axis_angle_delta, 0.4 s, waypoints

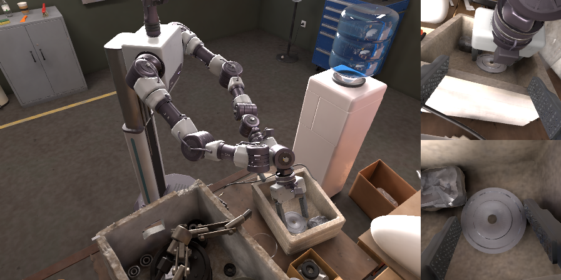R 702 -522 36, 34 -43 -84, -75 -66 4, 81. L 627 -391 110, 55 -80 -25, -82 -57 0, 104. Camera 564 -1108 868, -18 73 -66, 97 22 -2

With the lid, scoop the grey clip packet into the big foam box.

right position: 0.9 0.1 -0.1; rotation: 0.08 -0.03 1.00 6.3; gripper: 6.7
left position: 0.0 0.0 -0.5; rotation: 0.83 0.55 -0.06 0.7; gripper: 10.4
